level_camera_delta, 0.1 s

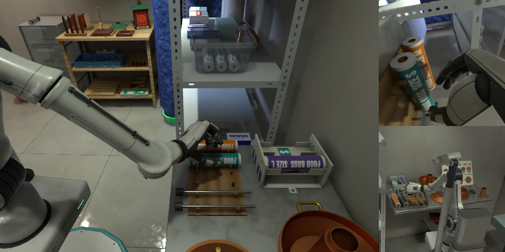R 86 572 631, 74 64 19, 2 -30 95, 53, tips 21 29 176, 34 103 178, 9 104 177, -14 57 93, -30 55 84. Base. Camera 653, -1 59 81, 100 1 0

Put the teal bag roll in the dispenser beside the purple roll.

R501517506500500500501t500500500i500500500m500499500r500500500l500500500 B500500500
